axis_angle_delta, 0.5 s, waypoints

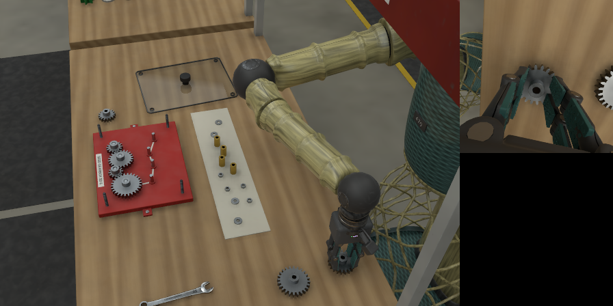R 480 244 31, -1 0 -100, 100 -7 -1, 36. Base. Camera 904 878 1090, -16 -69 -71, -98 22 0

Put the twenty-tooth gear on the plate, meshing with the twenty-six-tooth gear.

position: 0.0 0.0 0.0; rotation: 0.54 -0.84 -0.03 0.1; gripper: 1.4
base: 0.0 0.0 0.0
